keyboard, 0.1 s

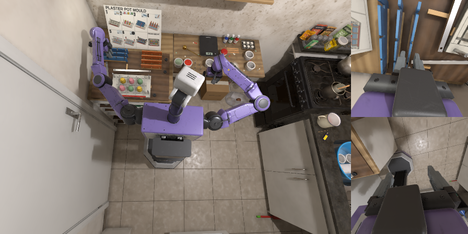R 330 964 547, 0 100 0, 100 0 -5, 94. L -405 1104 807, 12 99 0, 0 0 -100, 24. Base. Camera 1193, 9 96 27, 100 -10 0

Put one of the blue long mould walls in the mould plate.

L> f3
